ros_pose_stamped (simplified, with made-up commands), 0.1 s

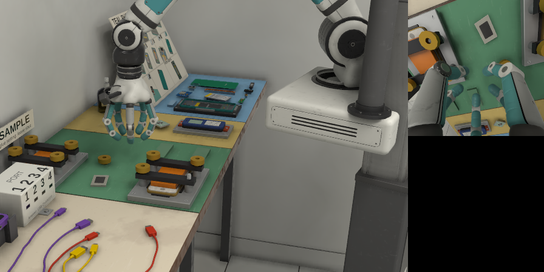R 505 263 103, 0 0 -100, 59 -80 0, 51, tips 0 -34 146, 31 -10 147, 20 27 147, -19 27 146, -32 -10 146. Base. Camera -335 1358 654, 46 -80 -37, -86 -51 3
pose: {position: {x: 0.5048, y: 0.2626, z: 0.1033}, orientation: {x: -0.950, y: -0.313, z: 0.001, w: 0.000}}
gripper: {position: 0.0507}
thumb: {thumb_x: 0.0000, thumb_y: -0.0338, thumb_z: 0.1463}
index: {index_x: 0.0314, index_y: -0.0104, index_z: 0.1467}
middle: {middle_x: 0.0198, middle_y: 0.0269, middle_z: 0.1466}
ring: {ring_x: -0.0190, ring_y: 0.0269, ring_z: 0.1462}
little: {little_x: -0.0319, little_y: -0.0104, little_z: 0.1465}
base: {forward: 0.0000, left: 0.0000, turn_left: 0.000}

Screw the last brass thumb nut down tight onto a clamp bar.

pose: {position: {x: 0.5280, y: 0.2638, z: 0.1032}, orientation: {x: -0.856, y: -0.517, z: 0.002, w: 0.000}}
gripper: {position: 0.0508}
thumb: {thumb_x: 0.0000, thumb_y: -0.0339, thumb_z: 0.1463}
index: {index_x: 0.0315, index_y: -0.0105, index_z: 0.1466}
middle: {middle_x: 0.0198, middle_y: 0.0269, middle_z: 0.1465}
ring: {ring_x: -0.0192, ring_y: 0.0273, ring_z: 0.1459}
little: {little_x: -0.0321, little_y: -0.0102, little_z: 0.1464}
base: {forward: -0.0002, left: 0.0000, turn_left: 0.000}
